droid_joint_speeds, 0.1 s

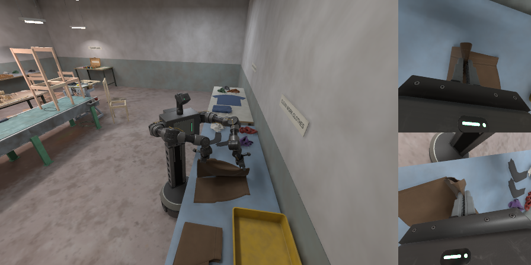R joints 110 3 -113 83 -62 55 -58, 456 -4 261, -50 19 -84, -66 55 51, 4. L joints 103 17 -125 73 -76 -2 18, 657 315 165, 20 39 -90, 81 -58 -8, 9. Torso joints 760. Base. Camera 1371 -638 1180, -72 47 -50, 54 84 2

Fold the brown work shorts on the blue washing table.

[-0.04, 0.05, -0.17, -0.20, 0.03, 0.13, -0.23, 0.99, -0.10, -0.28, -0.08, -0.53, -0.08, 0.24, -0.23, 0.93, 0.000, 0.000, 0.000, 0.00]
